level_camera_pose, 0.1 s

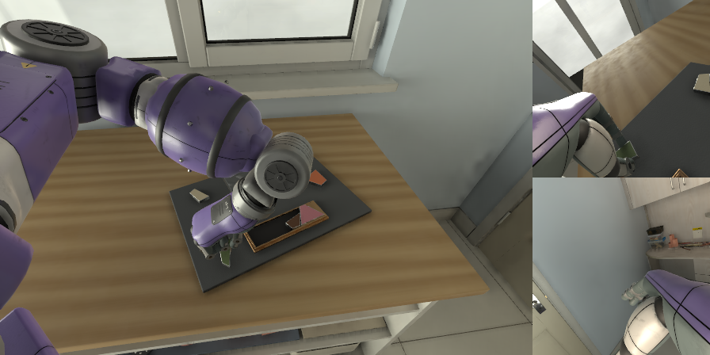R 472 15 -123, 67 60 43, 54 0 -84, 96, tips 15 -12 123, 21 106 124, 4 106 125, -13 107 122. L -79 400 260, 1 100 8, 98 -3 20, 9, tips 15 -28 124, 15 -61 126, 7 -44 70, -10 -40 61. Base. Head 35 42. Camera 451, 0 67 74, 100 0 0
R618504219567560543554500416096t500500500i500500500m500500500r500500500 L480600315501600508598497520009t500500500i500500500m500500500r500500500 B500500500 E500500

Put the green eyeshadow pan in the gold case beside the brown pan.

L485597318507598519584483552000t501494499i501506498m500500499r500499500
